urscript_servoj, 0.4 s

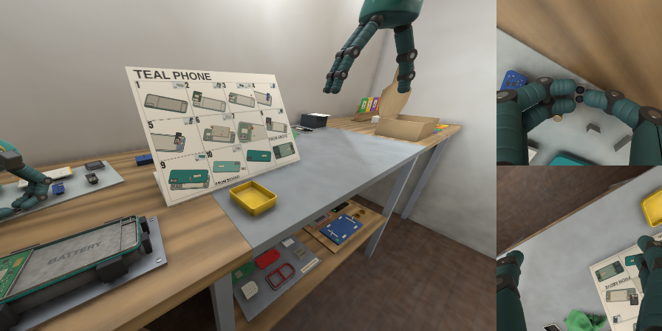R joints 98 71 -68 90 -79 97 132, 510 -282 231, 0 0 -100, 0 100 0, 126, tips 0 -75 146, 12 74 147, -12 74 147. L joints 65 71 -60 82 85 -78 7, 509 402 6, 0 0 -100, -95 32 0, 7, tips 0 13 129, 12 -11 130, -12 -11 130. Torso joints 466. Base. Camera 199 -12 226, 90 -12 -43, -13 -99 0
servoj([1.7112, 1.2431, -1.1905, 1.5786, -1.3853, 1.7015, 2.3080]) # right
rq_move(0) # right
set_thumb([0.000, -0.075, 0.146]) # right
set_index([0.012, 0.074, 0.147]) # right
set_middle([-0.012, 0.074, 0.147]) # right
servoj([1.1306, 1.2433, -1.0523, 1.4362, 1.4757, -1.3589, 0.1143]) # left
rq_move(242) # left
set_thumb([0.000, 0.013, 0.129]) # left
set_index([0.012, -0.011, 0.130]) # left
set_middle([-0.012, -0.011, 0.130]) # left
set_torso([0.466])
set_base([0.000, 0.000, 0.0000])

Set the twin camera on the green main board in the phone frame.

servoj([1.1502, 1.2653, -1.0372, 1.4578, 1.4912, -1.3924, 0.1199]) # left
rq_move(255) # left
set_thumb([0.000, 0.011, 0.128]) # left
set_index([0.012, -0.010, 0.129]) # left
set_middle([-0.012, -0.009, 0.129]) # left
set_base([0.000, 0.000, 0.0001])
